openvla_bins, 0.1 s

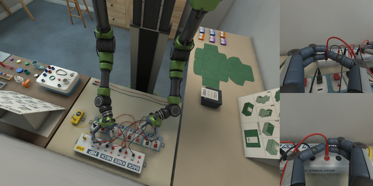R -217 265 670, -30 85 -43, -95 -32 1, 3, tips 0 -9 129, 12 10 130, -12 11 131. L 27 239 661, -45 74 -50, -89 -38 24, 0, tips 0 8 126, 12 -8 130, -12 -9 130. Base. Camera 810, 6 -52 -85

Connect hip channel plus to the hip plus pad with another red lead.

127 130 129 128 128 128 0 128 128 128 128 128 128 128 128 128 128 128 128 128 128 128 0 128 128 128 128 128 128 128 128 128 128 128 128
